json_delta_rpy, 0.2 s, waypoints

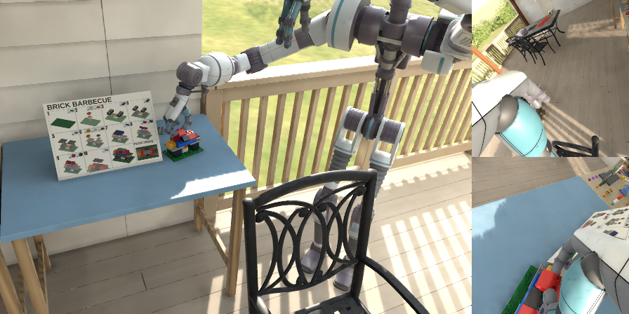R 516 -660 898, -22 4 -98, 94 -25 -22, 15, tips 24 33 133, 26 82 135, 9 55 81. L 684 -127 1478, 0 0 -100, -100 0 0, 119, tips 21 14 152, 30 -130 154, 6 -130 154. Base. Camera 1707 310 1803, -72 -41 -56, -53 84 7

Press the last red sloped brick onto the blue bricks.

{"right": {"position": {"x": 9.8, "y": -2.9, "z": -16.7}, "rotation": {"roll": -0.1, "pitch": -0.6, "yaw": 0.6}, "grip": 0.09, "thumb": {"thumb_x": -0.3, "thumb_y": 1.4, "thumb_z": -0.9}, "index": {"index_x": -0.3, "index_y": -3.5, "index_z": -1.2}, "middle": {"middle_x": 0.0, "middle_y": -0.5, "middle_z": 0.3}}, "left": {"position": {"x": -0.2, "y": 0.3, "z": 0.0}, "rotation": {"roll": -0.1, "pitch": 0.1, "yaw": 0.0}, "index": {"index_x": 0.0, "index_y": 0.1, "index_z": 0.0}, "middle": {"middle_x": 0.0, "middle_y": 0.1, "middle_z": 0.0}}}
